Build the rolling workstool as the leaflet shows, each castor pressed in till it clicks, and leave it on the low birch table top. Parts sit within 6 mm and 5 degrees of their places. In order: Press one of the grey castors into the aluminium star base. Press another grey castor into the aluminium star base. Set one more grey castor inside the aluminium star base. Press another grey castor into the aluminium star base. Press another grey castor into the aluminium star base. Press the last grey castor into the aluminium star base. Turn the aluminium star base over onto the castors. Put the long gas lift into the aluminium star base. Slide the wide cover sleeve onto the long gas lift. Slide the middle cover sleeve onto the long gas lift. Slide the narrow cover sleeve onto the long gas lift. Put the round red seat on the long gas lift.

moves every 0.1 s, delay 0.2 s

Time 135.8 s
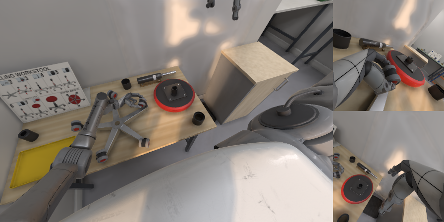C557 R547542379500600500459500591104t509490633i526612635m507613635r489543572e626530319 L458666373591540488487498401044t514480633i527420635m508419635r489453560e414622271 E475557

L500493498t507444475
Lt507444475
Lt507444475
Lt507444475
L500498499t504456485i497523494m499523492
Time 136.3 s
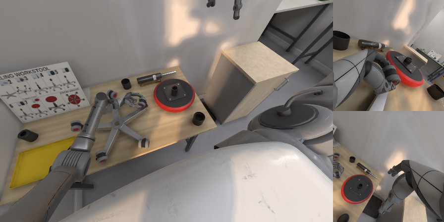C557 R547541378500600500459500591104t509490633i526612635m507613635r489543572e626529318 L459665372591540487487499401044t514480634i526420635m507419635r489453560e413623269 E475557

L500501499t501484497i499508499m500508498
L500504499t500501500i500499500m499500500
Lm500499500
L499499498i500499500
Lt500499500m500499500
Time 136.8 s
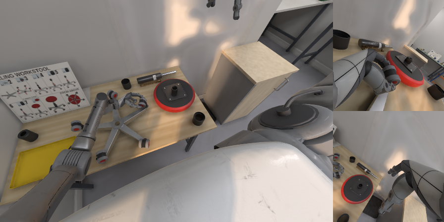C557 R547541378500600500459500591104t509490633i526612635m507613635r489543572e626529318 L459666373591540488487499401047t513482634i526419636m507418636r489453560e414622270 E475557

Lt500501500i500497500m500498500
Lt499505500i500494500m500494500r500501503
Lt499508499i500491499m500491499r500503506
Lt499506500i499492500m500492500r500503507
L499500498t500502500i499496500m499496500r500502507
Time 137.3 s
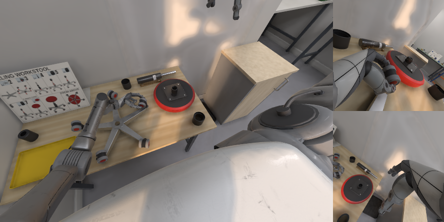C557 R547541378500600500459500591104t509490633i526612635m507613635r489543572e626530318 L459666373591540488487499401054t513485634i526415636m507415636r489453561e414622270 E475557

Li499500500m499500500
Li500502500m500502500r500500503
Lr500500502
hold
R497499497499499504500t501505501i500496501m500497500 L491492500t501496500i500503500m500503500
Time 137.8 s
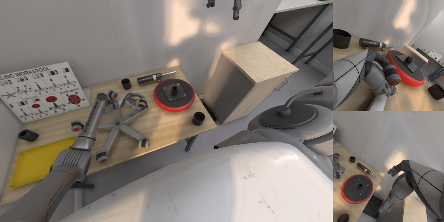C557 R547541378500600500459500591104t509490633i526612635m507613635r489543572e626530318 L459666373591540488487498401064t512490634i525409635m507409635r489457570e414623270 E475557

R492501496496498511500t501509501i500493501m500493500 L476480501t501495501i500505500m500505500
R484504496494497515500t502511500i500490500m500490500 L473471499499498503500t500494500i500503500m500503499
R476507497493497517500t502510500i500490500m500489500 L483469494498495508500t501479497i499510499m500510498r500500498e474502479
R467511497492497517500t502509500i500491499m500489500 L492473489497492512500t500499500i500502500m500501500r500500501
R459514496492497517500t502510500i500491500m500489500 L496479487496491514500r500500501
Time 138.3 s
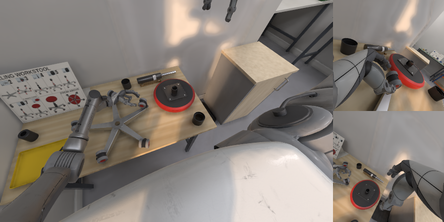C557 R541543377483598493456498590087t510500634i526602636m506604635r489543572e627533318 L450658373589544490490497401054t513484634i525413635m507414635r489457571e408622268 E475557

R453516495492497516500t502511500i500490500m500489500 L496484486496490514500r500500501
R451517495492497514500t500505500i500497500m500498500 L496486485496490514500
R450516495493497513500t501523497i499488499m500489498r500501497 L495488485496490515500i500499500
R450517494493497513500t500501500i500499500m500498500r501500500 L494490484496490515500
R449517494493497512500t500504500i500497500m500496500 L494492484496491515500
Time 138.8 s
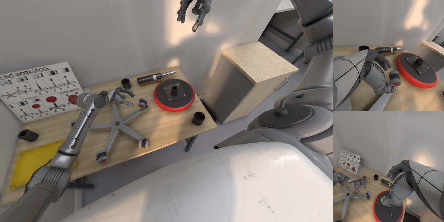C557 R517551375457587477451499587061t513514634i526590636m506591635r489543572e619550329 L447649367575566501510490401053t513484634i525415635m507414635r489457572e398625254 E475557

R449517494493497511500t498491501i500502500m500502501r500500501 L494495483495491515500
R451516494493497511500 L494496484495490515500
R455515494494497510500 L493498484495490515500
R467511495496498507500 L494501484495491516500
R484505497 L495503484494491516500
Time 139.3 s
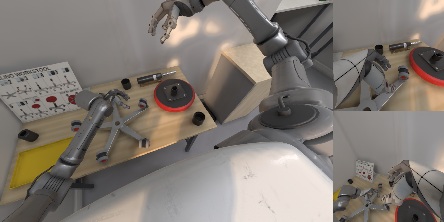C557 R489560372442572463446500584055t513516634i525587635m506587635r489544571e603567341 L442646359552585508532489406053t513484634i525414635m507414635r489457572e399628249 E475557

R497501498500500502500 L496504485494491515500
R501499498 L496506487494491515500
L496509488494491516500
L497511490493490516500
L498514492493491515500
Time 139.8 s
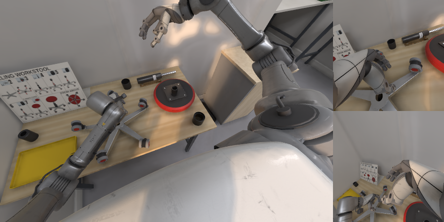C557 R483562372438568460445499583056t513515634i525587635m506587635r489544571e597573343 L438649351525597507551493414053t513484634i525414635m507414635r489457572e402629250 E475557

L498518494494492514500
L499515495496494510500
L499508497498497505500
hold
hold
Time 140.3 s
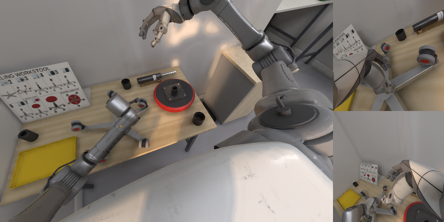C557 R483562372438568460445499583056t513515634i525587635m506587635r489544571e597573343 L437656348501600500564499423053t513484634i525414635m507414635r489457572e408630254 E475557

hold
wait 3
R499498497
hold
hold
hold
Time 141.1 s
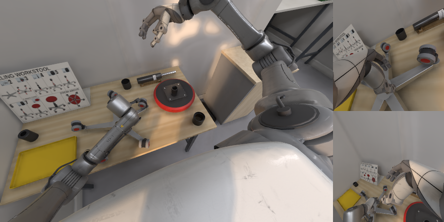C557 R483562371438568460445499583056t513515634i525587635m506587635r489544571e597572343 L436657348501600500564500423053t513484634i525414635m507414635r489457572e409630254 E475557

L501517498
L501534498500500501500
L501536499e503505493
L500530499t500498500i500502500m500502500e501503495
L500527498t501495500i500505500m500505500e502503495
L500523498t501495500
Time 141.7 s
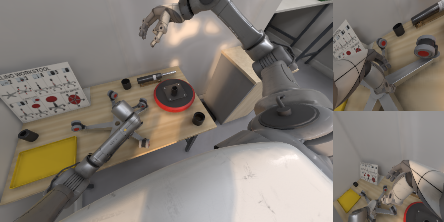C557 R483561371438568460445499583056t513515634i525587635m506587635r489544571e597572343 L437668348500600500564500423053t513484634i525414635m507414635r489457572e410632252 E475557

L500513499t501495500i500505500m500505500
L499504499t501496500i500505500m500505500
Lt501496500i500505500m500505500
Lt501496500i500505500m500505500
Lt501496500i500505500m499500500
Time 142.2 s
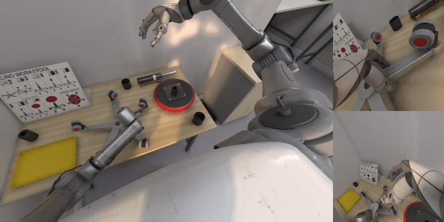C557 R483561371438568460445499583056t513515634i525587635m506587635r489544571e597572343 L437678347500600500564500423040t514478634i525421635m507421635r489457572e411633250 E475557

Lt501496500i501500500m500499500
Lt500492498i500505499m500506498
Lt503470490i498516495m500517494r500500497
Lt506453478i496527491m499526489
Lt507449472i496529489m498528487r500500497
Lt507448472i496530489m498528487r500500497
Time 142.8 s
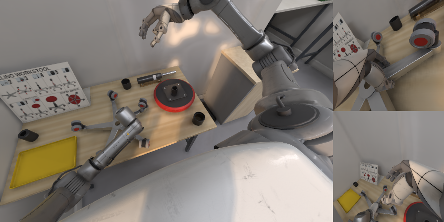C557 R483561371438568460445499583056t513515634i525587635m506587635r489544571e598572343 L437678347500600500564500423031t515472634i526425635m507424635r489457570e411633250 E475557

Lt507449472r500500497
L500498499t507449472r500500497
Lt507449472i499530488r500499497
Lt507449472r500499497
Lt506449472r500499497
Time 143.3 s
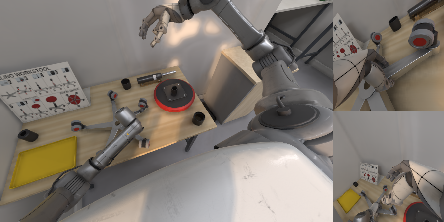C557 R483561371438568460445499583056t513515634i525587635m506587635r489544571e598572343 L437678347500600500563500423030t515471634i523425635m505425635r489456565e411633250 E475557

L500498499t506449472r500499497
Lt506449472
L500488499503500497500t506449472r500499499
L499471499508500491500t506449472r500498499
L500456502511500488500t506448472e487499489
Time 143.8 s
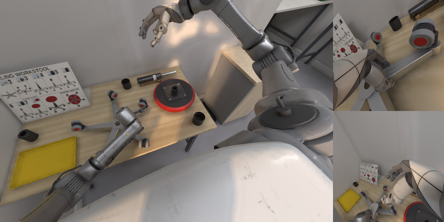C557 R483561371438568460445499583056t513515634i525587635m506587635r489544571e598572343 L437678347500600500564500423030t515471634i526426635m505425635r489455561e411633250 E475557

L502447504512500486500t506448471e489497493
L504448508513500486500t506448471e493498496
L506453511513500486500t506448471e497499498
L507458513512500486500t506448471e499500501
L507460514512500486500t506448472e501500502
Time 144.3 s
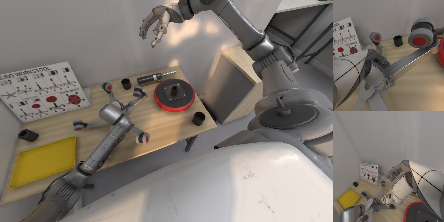C557 R483561371438568460445499583056t513515634i525587635m506587635r489544571e598572343 L439656351524595520564500423030t515472634i525426635m505425635r489453560e406633244 E475557

L507463515513500486500t506448472e503500503
L508464515513500486500t505448471e505501503
L508467515512500486500t505448471e506501503
L507469514512500486500t505448471i497529489e507502502
L504472512512500486500t505448471e507503500
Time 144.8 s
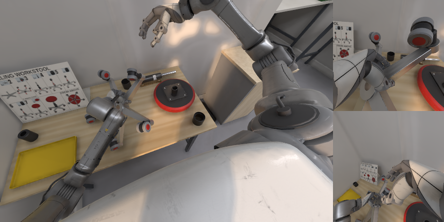C557 R483561371438568460445499583056t513515634i525587635m506587635r489544571e598572343 L445637360548578540564500423030t515472634i525426635m505425635r489453560e408634244 E475557

L502474510513500486500t505448471i496529489e507504498
L500476508513500486500t505447471e507504496
L497479505512500486500t505447471e507504494
L494480501512500485500t505447471e506505491
L491478497512500485500t505447471e503504489
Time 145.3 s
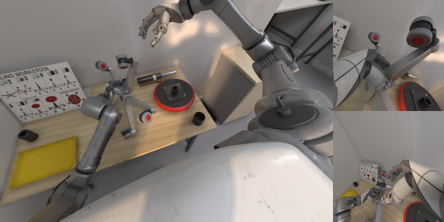C557 R483561371438568460445499583056t513515634i525587635m506587635r489544571e598572342 L448624368566551555563500423030t515472634i525427635m504426635r489453560e412636242 E475557

R489502496498499502500 L486478492512500485500t505447471e500504486
R470509494495498505500 L482480487512500486500t505447470e496503482
R455515493493497508500 L477484482512500486500t505447470e492503477
R450517492492496510500 L473484478512500485500t505447471e488501474
R449517491491496511500 L471483475511500485500t504447471e484499473
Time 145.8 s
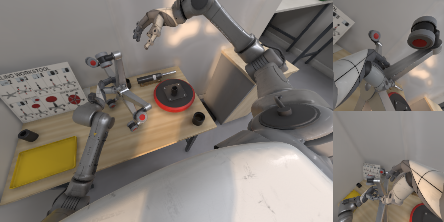C557 R474564370436562455443500582056t513515634i525587635m506587635r489544571e593576344 L441614366575518563564501423030t515473634i524428635m504426635r489453560e414639234 E475557

R449517489491495512500 L470480472512501485500t504447471e482497473
R451516489490494512500 L474476475511501487500t504447471e484496479
R453516488489494512500 L480472480508500490500t504447471e487496487
R458515488489494512500 L488474488506500494500t504447471
R464514486490495510500 L495485494t503447471m502526488
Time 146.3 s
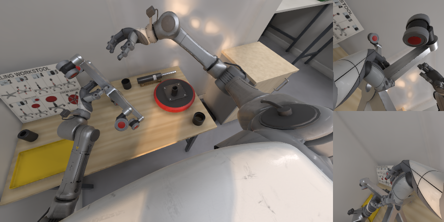C557 R447573366431539439434502575056t513515634i525587635m506587635r489544571e570594345 L426604353576485563564499423029t515473634i524427635m504426635r489453560e407639219 E475557

R475509488493496507500 Lt503447471
R489503493497498504500 Lt503447471
Lt508447471m499526488
R502498498 Lt508447471
Lt508447471
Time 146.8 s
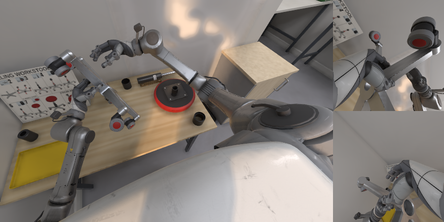C557 R433578361432521429428502569056t513515634i525587635m506587635r489544571e553606340 L423599351576480562563500423029t515473634i524428635m508426635r489453560e405638216 E475557

Lt508447471
Lt508447471
Lt508447471
Lt508447471
R503498498 L503495499t508447471
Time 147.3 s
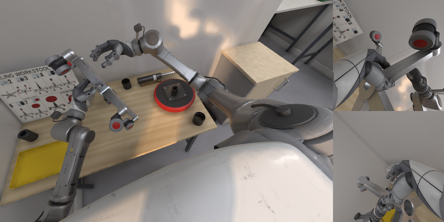C557 R433578361432521430428502570056t513515634i525587635m506587635r489544571e553606340 L423599351576480562564500423029t515473634i524428635m510427635r489453560e405638217 E475557

L503495498501500499500t508447471
Lt508447471
Lt508447471
Lt508447471
R500499497 Lt508447471
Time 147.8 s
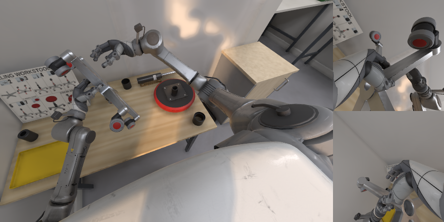C557 R433578361432521430428502570056t513515634i525587635m506587635r489544571e553606340 L424599351576479562564500423029t515473634i524428635m510427635r489453560e405638216 E475557

R493502489501499499500 L502495499t508447471
R486504481503498497500 Lt508447471
R485504480503498497500 Lt508447471
R486504482t500503500i500498500m500498500 Lt508447471
R488504483t501506500i500495500m500495500 Lt508447471
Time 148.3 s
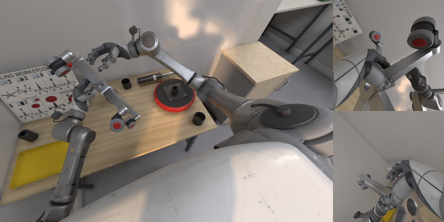C557 R429579356434525429427502568056t513515634i525587635m506587635r489544571e551606340 L424599351576479562564500423029t515473634i524428635m510427635r489453560e405638216 E475557

R489504485 Lt508447471
R494502490t501505500i500495500m500495500 Lt508447471
Rt501504500i500495500m500495500 Lt508447471
Rm500495500 Lt508447471
R502498499t501504500i500496500m500495500 Lt508447471
